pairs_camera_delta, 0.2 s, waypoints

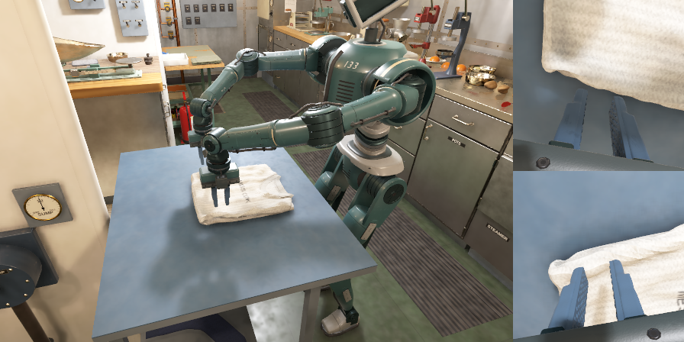R -189 -41 1195, 2 85 52, 96 -16 23, 24. L -109 94 969, 0 85 53, 96 -15 24, 24. Base. Camera 1490, 0 -85 -52

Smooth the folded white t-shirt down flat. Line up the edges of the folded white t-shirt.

R: position x=-19 y=+15 z=-3 rotation rx=+0.0 ry=-0.1 rz=+0.3 | L: position x=-24 y=+10 z=+7 rotation rx=-0.1 ry=-0.2 rz=+0.2 | base forward=+0 left=+0 turn_left=+0.0
